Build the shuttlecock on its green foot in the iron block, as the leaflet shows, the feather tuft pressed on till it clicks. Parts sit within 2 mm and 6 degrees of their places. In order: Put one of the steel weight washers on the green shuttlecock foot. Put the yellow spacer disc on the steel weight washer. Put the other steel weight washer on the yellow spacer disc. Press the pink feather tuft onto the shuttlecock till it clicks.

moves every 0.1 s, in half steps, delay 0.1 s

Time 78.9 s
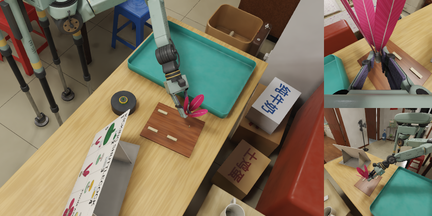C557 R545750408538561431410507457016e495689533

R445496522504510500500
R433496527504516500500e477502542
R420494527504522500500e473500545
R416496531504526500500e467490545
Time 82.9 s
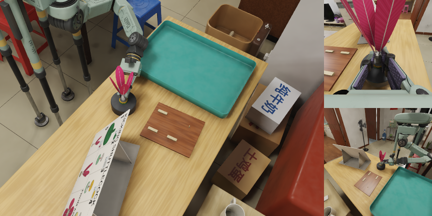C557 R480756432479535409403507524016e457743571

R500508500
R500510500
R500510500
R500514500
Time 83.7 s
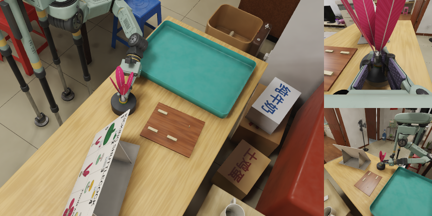C557 R480757432480533408403507524016e456745570

hold
R500516500
R500510500
R500504500
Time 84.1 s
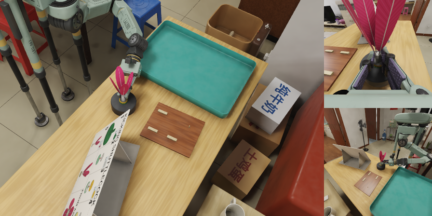C557 R480757432480533408403507524015e456745570

R500498500
R500496500
R500494500
hold
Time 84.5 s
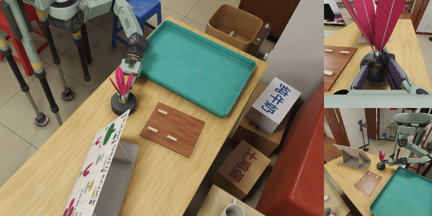C557 R480757432479535409403507524015e457743571

hold
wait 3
R500502502
R500506502
hold
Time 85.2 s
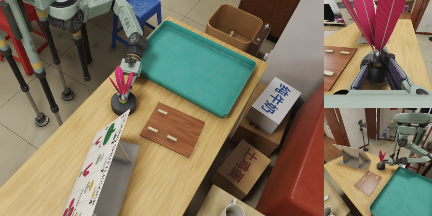C557 R480757432479535409403507524015e457743571

R500504500500500500526
hold
hold
hold
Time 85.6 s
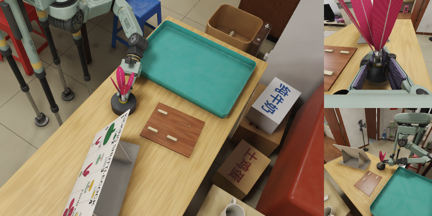C557 R480757432480535409403507524023e457744571

hold
hold
R500498502
R501496512502500500500
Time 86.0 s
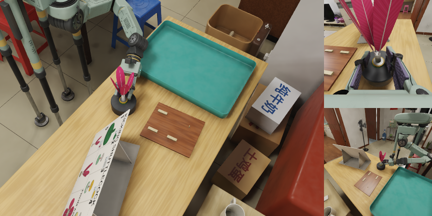C557 R480757432479535409403507524042e457744571

R503492523506500499500
R508488533514498500500
R510486537520498498500
R509484541526498499500
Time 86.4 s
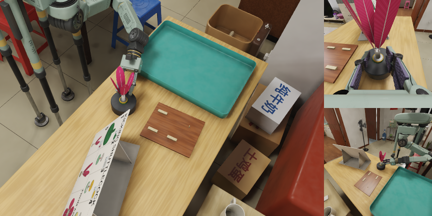C557 R481755437480541411403505524042e455739573

R509482543530498497500
R509480541530498497500
R509480541530498497500
R509480541530498497500
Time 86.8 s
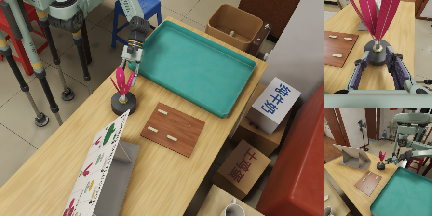C557 R483751446483560422403502523042e456722576

R510480539527498497500
R510482535520498498500
R507486529514500500500
R504492517508500499500
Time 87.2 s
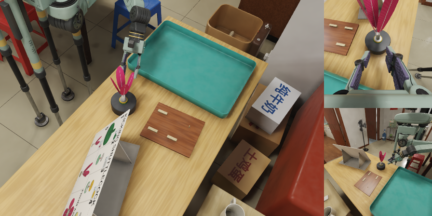C557 R485747454485573433402500522042e456707577

hold
hold
R500500500
hold
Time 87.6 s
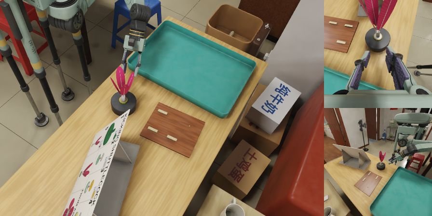C557 R485747455486574435402500522042e455704577

hold
hold
hold
hold
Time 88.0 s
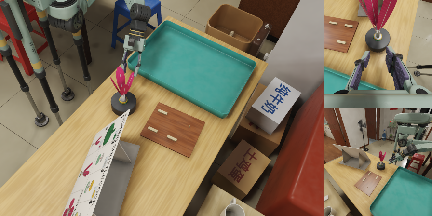C557 R485747455486574435402500522042e455704577

hold
hold
hold
hold
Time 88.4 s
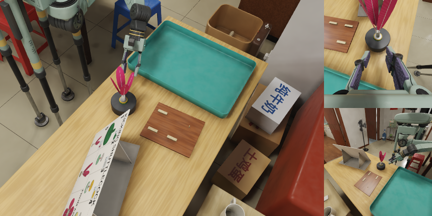C557 R485747455486574435402500522042e455704577

done
